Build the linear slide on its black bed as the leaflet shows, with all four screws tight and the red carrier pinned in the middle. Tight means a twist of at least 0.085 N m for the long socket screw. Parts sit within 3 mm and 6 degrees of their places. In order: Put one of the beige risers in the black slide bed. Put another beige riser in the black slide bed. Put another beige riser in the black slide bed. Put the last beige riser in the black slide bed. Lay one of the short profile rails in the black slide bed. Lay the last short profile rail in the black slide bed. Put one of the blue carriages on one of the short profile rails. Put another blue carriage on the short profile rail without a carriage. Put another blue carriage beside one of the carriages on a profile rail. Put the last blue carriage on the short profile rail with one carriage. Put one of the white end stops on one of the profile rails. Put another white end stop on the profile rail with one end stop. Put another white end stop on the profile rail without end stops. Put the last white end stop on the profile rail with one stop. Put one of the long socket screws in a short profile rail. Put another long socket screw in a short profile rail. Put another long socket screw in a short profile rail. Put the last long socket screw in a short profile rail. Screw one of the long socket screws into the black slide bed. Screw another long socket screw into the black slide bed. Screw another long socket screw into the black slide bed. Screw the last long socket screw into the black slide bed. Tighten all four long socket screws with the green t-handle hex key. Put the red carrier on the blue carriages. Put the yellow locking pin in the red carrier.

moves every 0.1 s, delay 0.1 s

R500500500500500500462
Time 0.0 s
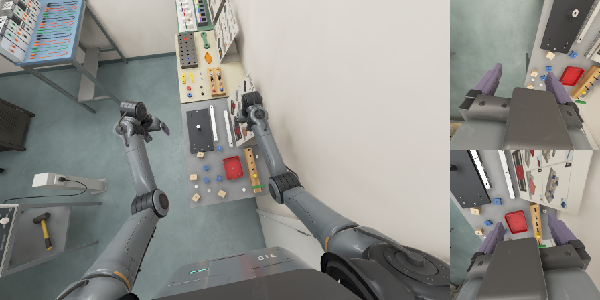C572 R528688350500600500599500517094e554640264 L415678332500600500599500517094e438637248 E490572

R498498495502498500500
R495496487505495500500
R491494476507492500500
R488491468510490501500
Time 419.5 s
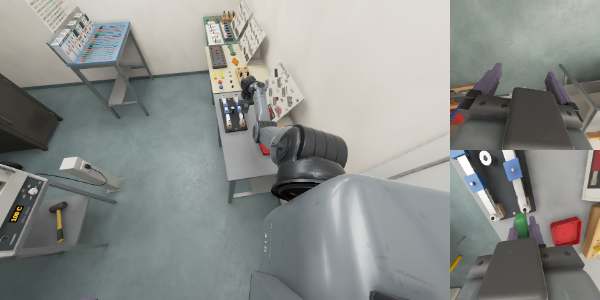C560 R533688433500600500600500507020e543629347 L384678189500600500521500598094e470638179 E423560

hold
hold
hold
R500500500
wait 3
R500501500
R500502500
R500502500
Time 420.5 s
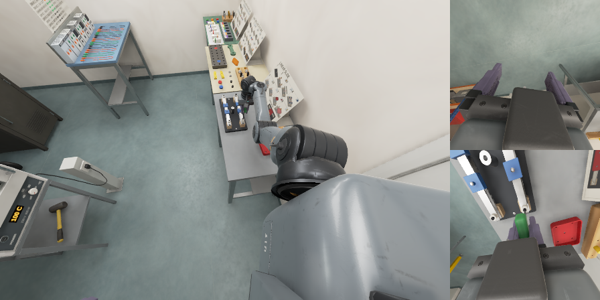C560 R530688433500600500600500506020e540628347 L378677192500600500523500597094e465637181 E423560

R500502500
hold
R500501500
R500502500
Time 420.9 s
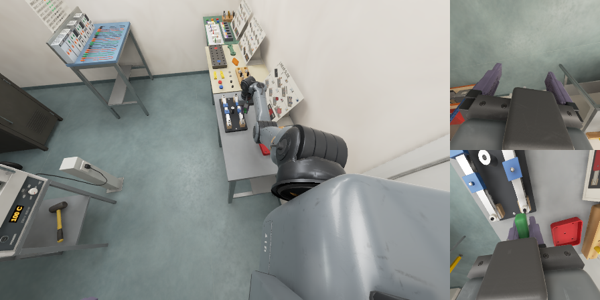C560 R533689433500600500600500507020e544629347 L384678189500600500521500598094e470638179 E423560

R500502500
R500502500
hold
R500502500
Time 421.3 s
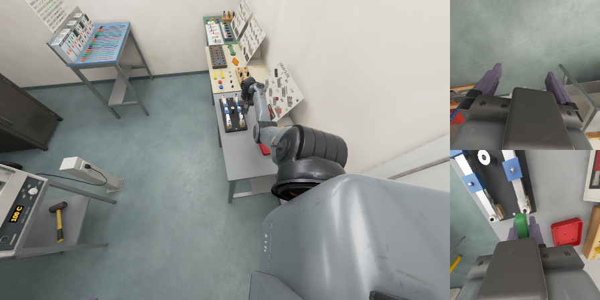C560 R530689433500600500600500506020e540628347 L378677192500600500523500597094e465637181 E423560

R500502500
R500502500
hold
R500502500
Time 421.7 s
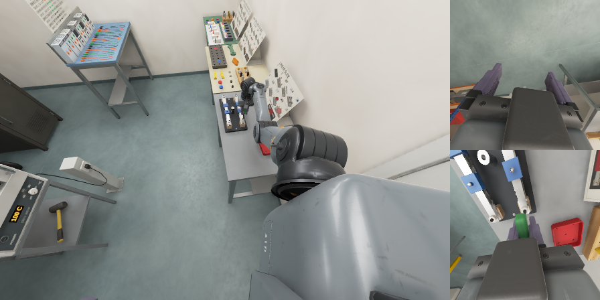C560 R530690433500600500600500506020e540628348 L378677192500600500523500597094e465637181 E423560

R500500500
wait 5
R500501500
R500502500
hold
R500503499
hold
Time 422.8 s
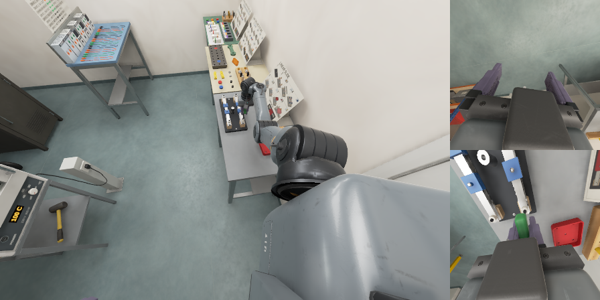C560 R530690433500600500600500506020e540628348 L378677192500600500523500597094e465637181 E423560

R500502499
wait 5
R500502500
hold
R500503500
hold
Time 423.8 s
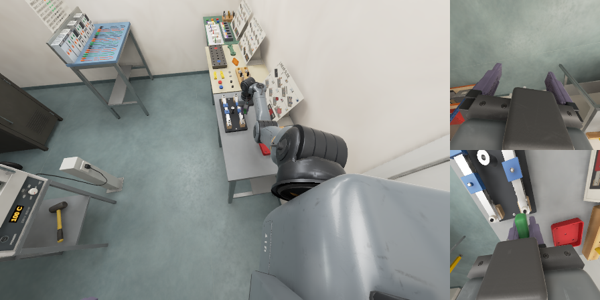C560 R530690434500600500600500506020e540628348 L378677192500600500523500597094e465637181 E423560

R500502500
R500502499
hold
hold
R500502498
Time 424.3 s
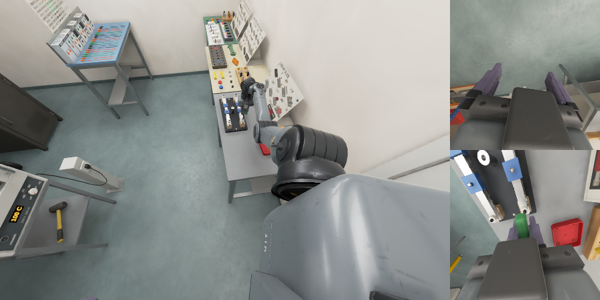C560 R530690434500600500600500506020e540628348 L378677192500600500523500597094e465637181 E423560

hold
hold
R499502499
hold
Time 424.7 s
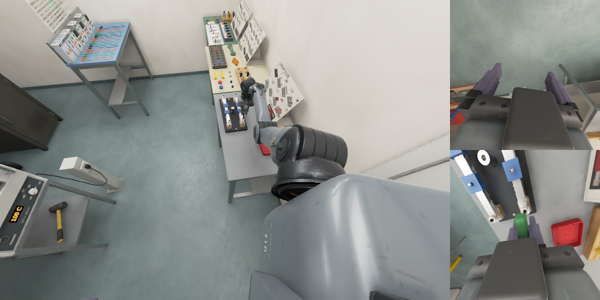C560 R530690433500600501600500506020e540628347 L378677192500600500523500597094e465637181 E423560

R500503499
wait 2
R500502499
hold
R501502499
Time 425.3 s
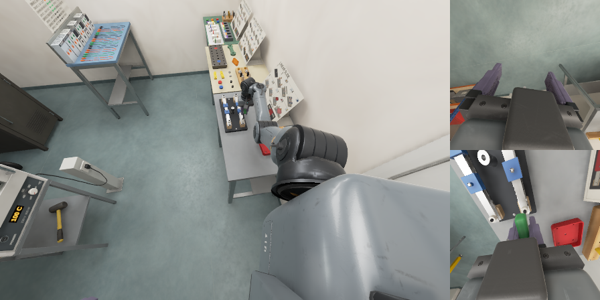C560 R530690433500600500600500506020e540628347 L378677192500600500523500597094e465637181 E423560

hold
hold
R500503499
hold
hold
R500502499
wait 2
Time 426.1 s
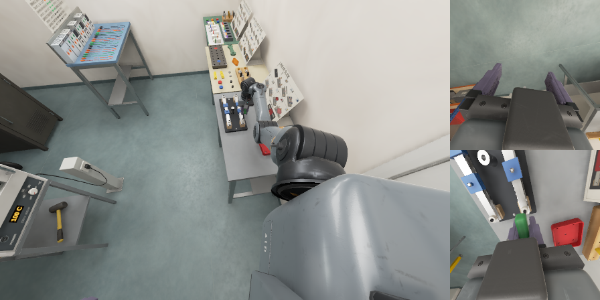C560 R530690433500600500600500506020e540628347 L378677192500600500523500597094e465637181 E423560

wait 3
R500500500
R500499499
R500498500499500500500
R500497500
hold
R500499500499500500500
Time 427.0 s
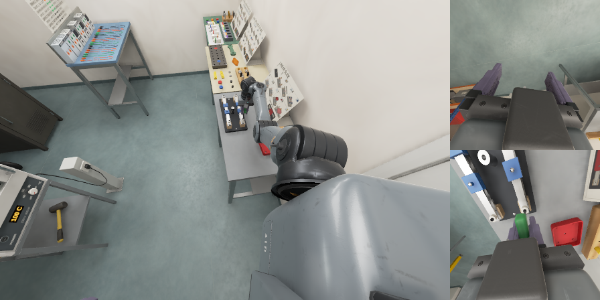C560 R530689433500600499600500506020e540628348 L378677192500600500523500597094e465637181 E423560

hold
hold
hold
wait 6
R500502501
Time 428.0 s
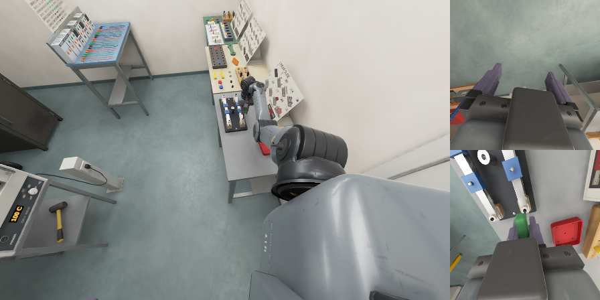C560 R533690433500600499600500507020e544628348 L384678189500600500521500598094e470638179 E423560

R500503501
R500503500
R500502500
R500503500
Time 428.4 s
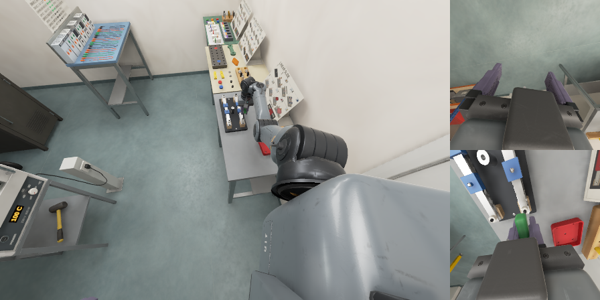C560 R533691433500600499600500507020e544628348 L384678189500600500521500598094e470638179 E423560

hold
R500503499
R500500500500500500500
hold
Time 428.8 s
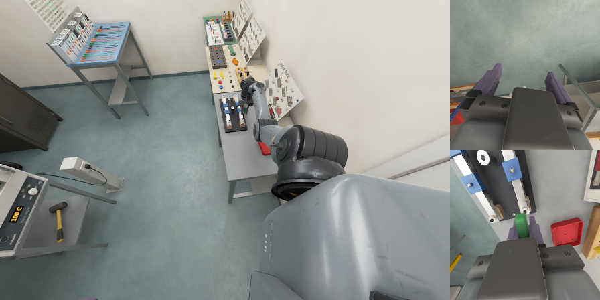C560 R530690434500600498600500506020e540627349 L378677192500600500523500597094e465637181 E423560

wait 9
R500501500
R500502500
R500503500
R500503500500502500500
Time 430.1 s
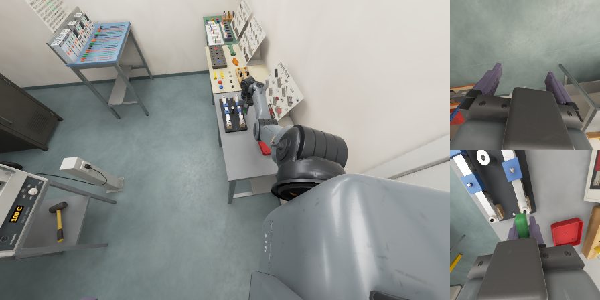C560 R530690434500600498600500506020e540626349 L378677192500600500523500597094e465637181 E423560

R500502500500505500500
R500502498501507500500
R500502498501508500500
R500502499500508500500
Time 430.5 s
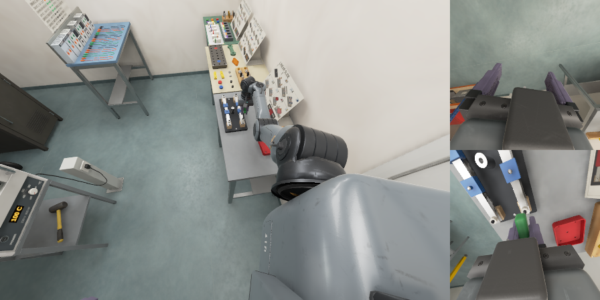C560 R530690434500600498600500500020e540627349 L378677192500600500523500597094e465637181 E423560

R500502500499508500500
R500500500500499500500
hold
hold
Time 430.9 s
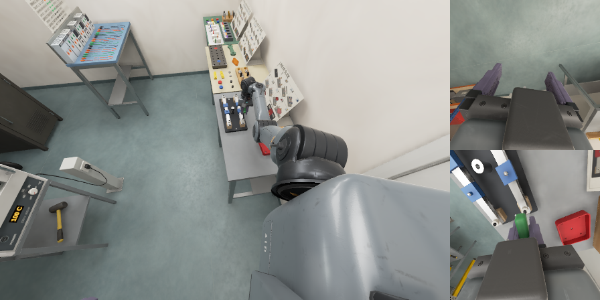C560 R530690434500600499600500495020e540627348 L378677192500600500523500597094e465637181 E423560

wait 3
R500501500
R500502500
R500503500
R500503499
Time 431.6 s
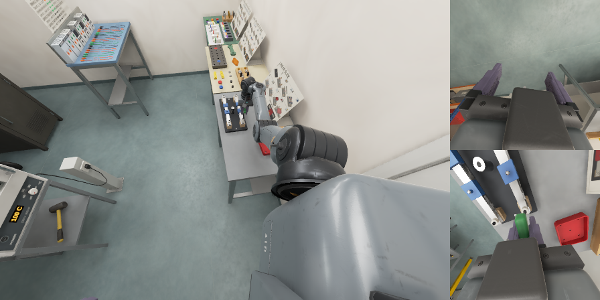C560 R530690434500600498600500495020e540627348 L378677192500600500523500597094e465637181 E423560

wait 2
R500502499
hold
R500503498
hold
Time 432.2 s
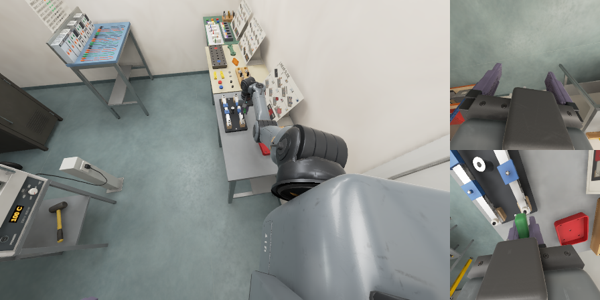C560 R530690434500600499600500495020e540627348 L378677192500600500523500597094e465637181 E423560

hold
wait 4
R500504498500501500500
R500504498500507500500
R500503499499513500500
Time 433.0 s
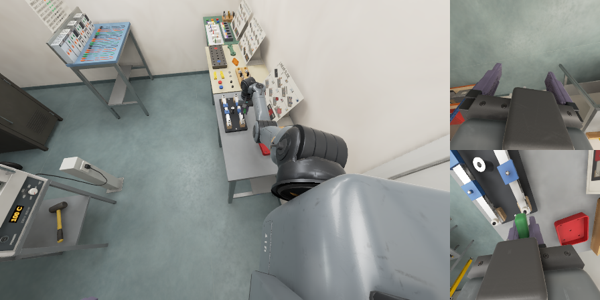C560 R530690434500600499600500493020e540628347 L378677192500600500523500597094e465637181 E423560

R500503499499517500500
R499503498500518500500
R500500500500499500500
hold
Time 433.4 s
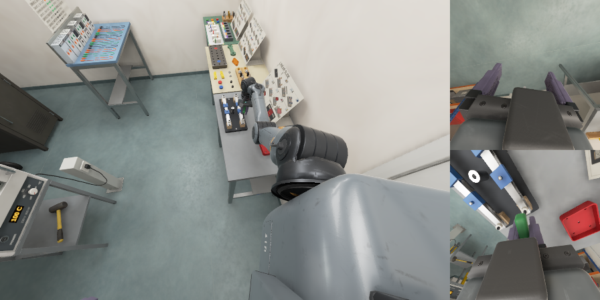C560 R530690434500600499596500472020e539629347 L378677192500600500523500597094e465637181 E423560

hold
hold
hold
R500500500500501500500
R500500500500502500500
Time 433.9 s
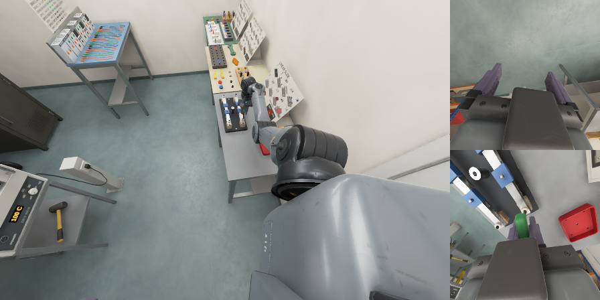C560 R533691433499600499598500480020e543629347 L384678189500600500521500598094e470638179 E423560

R500500500500503500500
R501500500500503500500
R501500500500503500500
R500500500500503499500
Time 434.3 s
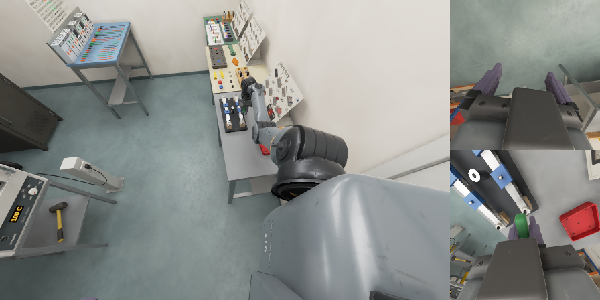C560 R530690434499600499597501475020e539628347 L378677192500600500523500597094e465637181 E423560

R500500500500502499500
R500500500500502500500
R500500500500503500500
R500500500500503500500
